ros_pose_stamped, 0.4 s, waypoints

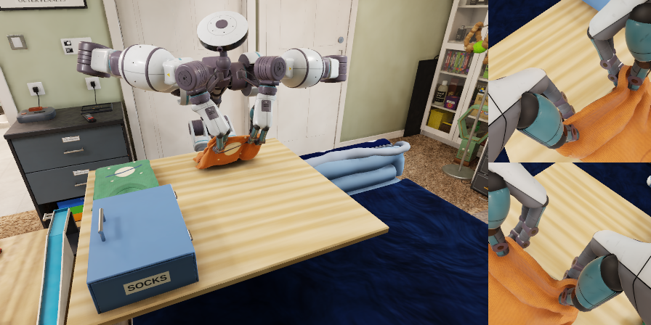R 730 -215 979, -42 9 -90, 90 20 -39, 3, tips 23 40 155, 31 63 155, 7 64 155. L 725 -80 977, -44 -9 -89, -89 22 41, 2, tips 21 -43 154, 30 -66 155, 6 -64 155. Base. Camera 1661 -479 1407, -83 32 -46, 37 93 -2
right_pose: {position: {x: 0.7298, y: -0.2149, z: 0.9792}, orientation: {x: -0.624, y: -0.751, z: 0.101, w: 0.193}}
right_gripper: {position: 0.0027}
right_thumb: {thumb_x: 0.0226, thumb_y: 0.0401, thumb_z: 0.1552}
right_index: {index_x: 0.0307, index_y: 0.0627, index_z: 0.1550}
right_middle: {middle_x: 0.0071, middle_y: 0.0637, middle_z: 0.1554}
left_pose: {position: {x: 0.7251, y: -0.0798, z: 0.9772}, orientation: {x: 0.617, y: -0.753, z: -0.106, w: 0.204}}
left_gripper: {position: 0.0017}
left_thumb: {thumb_x: 0.0214, thumb_y: -0.0430, thumb_z: 0.1544}
left_index: {index_x: 0.0305, index_y: -0.0658, index_z: 0.1550}
left_middle: {middle_x: 0.0055, middle_y: -0.0643, middle_z: 0.1554}
base: {forward: 0.0000, left: 0.0000, turn_left: 0.000}

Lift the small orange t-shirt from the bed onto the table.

right_pose: {position: {x: 0.7855, y: -0.2155, z: 0.9382}, orientation: {x: -0.617, y: -0.742, z: 0.133, w: 0.227}}
right_gripper: {position: 0.0000}
right_thumb: {thumb_x: 0.0244, thumb_y: 0.0768, thumb_z: 0.1409}
right_index: {index_x: 0.0284, index_y: 0.0426, index_z: 0.1459}
right_middle: {middle_x: 0.0068, middle_y: 0.0531, middle_z: 0.1496}
left_pose: {position: {x: 0.7798, y: -0.0806, z: 0.9373}, orientation: {x: 0.610, y: -0.744, z: -0.134, w: 0.238}}
left_gripper: {position: 0.0002}
left_thumb: {thumb_x: 0.0249, thumb_y: -0.0767, thumb_z: 0.1413}
left_index: {index_x: 0.0288, index_y: -0.0463, index_z: 0.1463}
left_middle: {middle_x: 0.0064, middle_y: -0.0529, middle_z: 0.1496}
base: {forward: 0.0001, left: 0.0002, turn_left: 0.000}
